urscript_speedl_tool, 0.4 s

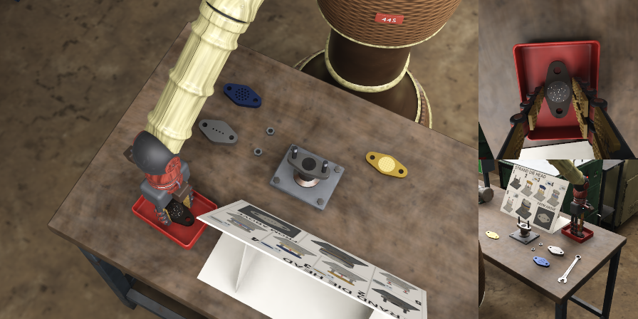R -167 1329 500, 0 100 0, 57 0 82, 44. Camera 1356, -2 91 42, 100 2 0

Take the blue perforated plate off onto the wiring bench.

speedl(in_tool([0.000, 0.001, 0.002, 0.00, 0.00, 0.00]), a=5)
rq_move(192)
